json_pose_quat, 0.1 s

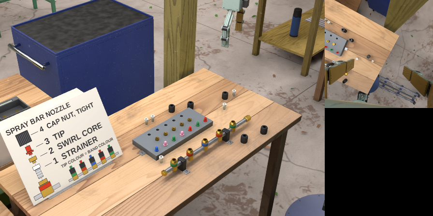R 671 -137 284, 0 -1 -100, 0 -100 1, 176. Base. Camera 76 1776 1248, 37 -74 -57, -89 -45 0
{"arm": {"position": [0.671, -0.137, 0.284], "rotation": [0.004, 1.000, 0.000, -0.002], "gripper": 0.176}, "base": [0.000, 0.000, 0.000]}

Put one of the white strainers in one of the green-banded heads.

{"arm": {"position": [0.670, -0.137, 0.284], "rotation": [0.000, 1.000, 0.000, 0.000]}, "base": [-0.012, -0.031, 0.119]}
